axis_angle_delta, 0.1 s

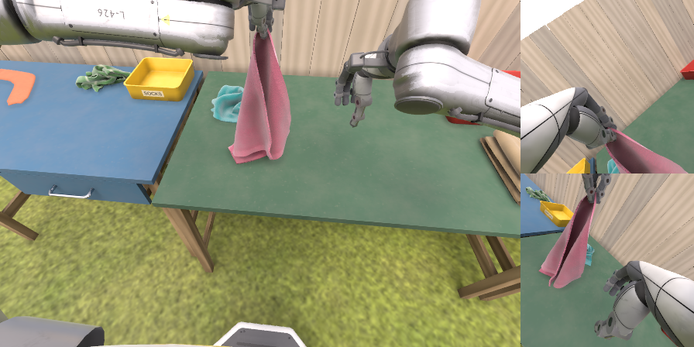R 581 -136 303, 0 0 -100, 98 20 0, 56, tips 13 15 134, 25 87 135, 7 87 135, -11 87 132. L 699 55 412, 43 -9 -90, -88 18 -44, 0, tips 17 -41 135, 25 -54 136, 9 -55 137, -11 -51 132. Base. Head 6 52. Camera 132 7 629, 62 6 -79, 10 -100 0

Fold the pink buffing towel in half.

right gripper: 5.6; thumb: 0.0 0.0 0.0; index: 0.0 0.0 0.0; ring: 0.0 0.0 0.0
left position: 0.0 0.0 0.0; thumb: 0.5 -3.6 -1.7; index: -0.4 1.9 -0.9; middle: -0.3 1.3 -0.7
base: 0.0 0.0 0.0
